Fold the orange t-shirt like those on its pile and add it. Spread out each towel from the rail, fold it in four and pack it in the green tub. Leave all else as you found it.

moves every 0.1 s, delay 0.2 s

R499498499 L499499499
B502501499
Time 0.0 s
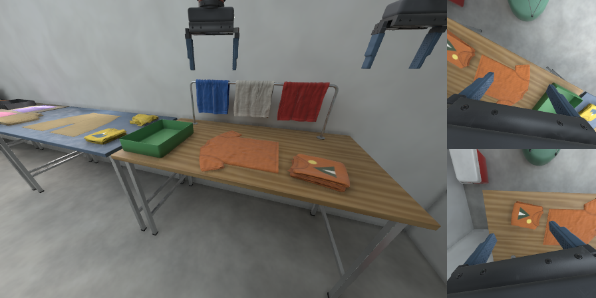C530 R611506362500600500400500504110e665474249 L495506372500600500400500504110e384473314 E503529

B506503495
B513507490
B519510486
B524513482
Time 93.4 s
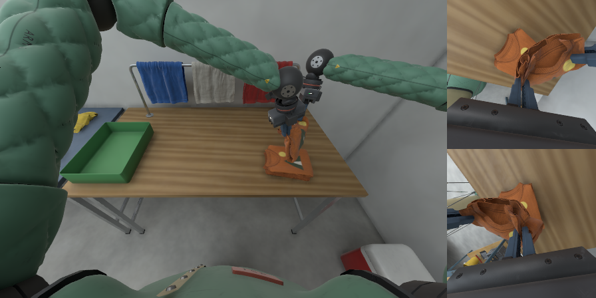C548 R585602386491595470528531591006e675547308 L565602361530595509592469526005e431502352 E500546

R500501497500483500500 L516502488500486499500
R500502497500483500500 L516502488500486500500
R500502497500483499500 L516502488500486500500e533495495
R499502496500485499500e495500507 L514502490500487500500
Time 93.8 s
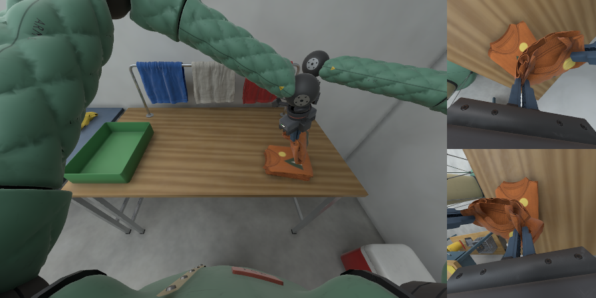C548 R586603386499595469504531595006e673548310 L573603357528595515584469544005e443497350 E500546

R499502497500487500500e495499507 L512501491500489500500
R499500498500490500500 L509501493500492500500
R499500498500493500500 L506500495500495500500
L503500497500497499500
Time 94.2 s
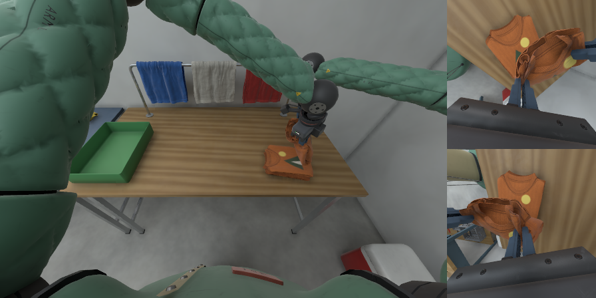C548 R586605385506595470483531594006e672548312 L579605353524595520574469560005e455492347 E500546

hold
hold
hold
hold
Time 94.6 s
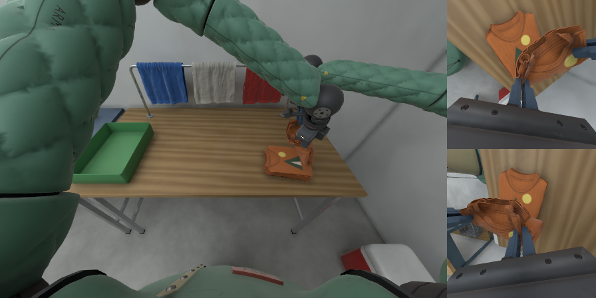C548 R586606384508595470477531592006e671548312 L581606352523595521571469563005e458492347 E500546

hold
hold
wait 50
R502502496 L501502496
R506507493501501500500 L503506493
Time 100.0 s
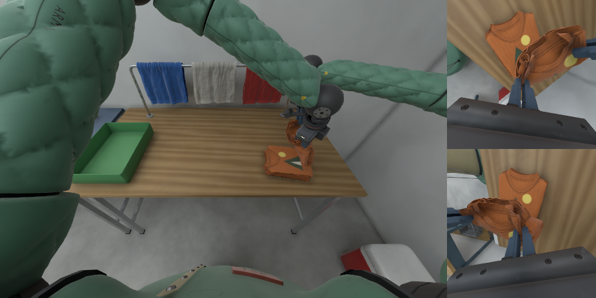C548 R586606384508595470478531592006e671548312 L581606352523595521571469563005e458492347 E500546

R508511491501502500500 L504511491
R508513489500502500500 L504514490
R505513491500502500500 L502514491
R502513494500502500500 L499514494500501500500
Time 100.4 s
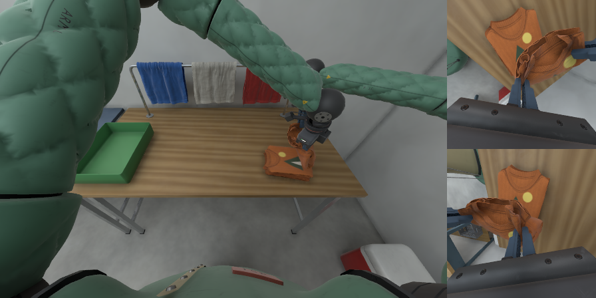C548 R589609382507595470479531593006e674550309 L583609350523595521571469563005e461493347 E500546

R498513497500502500500 L496513497
R495512499 L494512499
R490511501 L490511500
R486511502 L486512501
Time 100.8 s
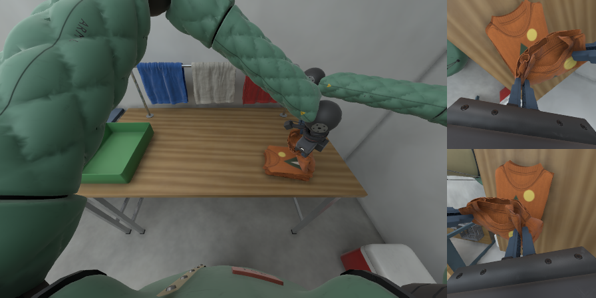C548 R590616380506595470483531593006e675553308 L583616348523595521572469562005e463496348 E500546

R483512503 L483512502e494511504
R484512503e489505515 L484511502e494510504
R486511503 L486512502e495512506
R487511503 L487513502e497513507
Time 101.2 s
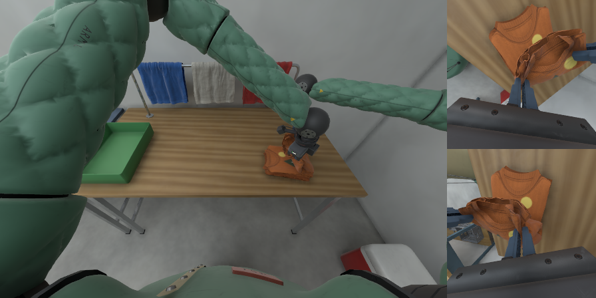C548 R585621381506595469483531593006e672555311 L578621349524595521572469562005e461498349 E500546

R488514503 L488514502
R490513503 L489513503
R489513503 L489513503
R489514503 L490514503
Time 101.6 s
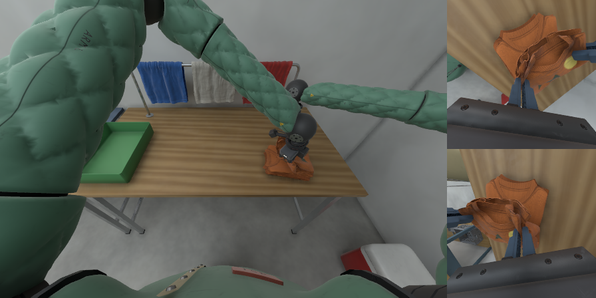C548 R579627382506595469483531593006e669556316 L573628350524595521572469562005e459500351 E500546

R491514503 L491515503
R492515503 L491515502e501513505
R493514502501499500500 L493513501
R494511501 L494511501
